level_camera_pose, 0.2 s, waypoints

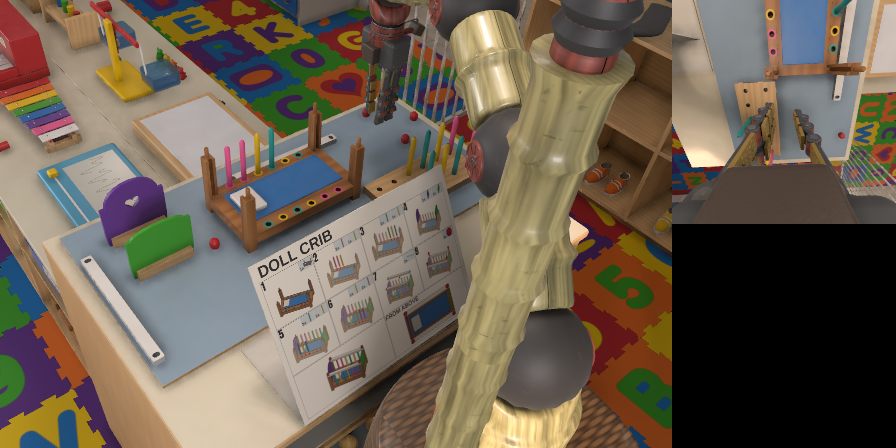R 130 824 1195, -1 100 0, -62 -1 78, 30. Base. Camera 1037, 4 70 71, 100 -5 0
R532706549499600500438499578030 B500500500

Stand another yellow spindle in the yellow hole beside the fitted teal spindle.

R545710549500600501438499578030
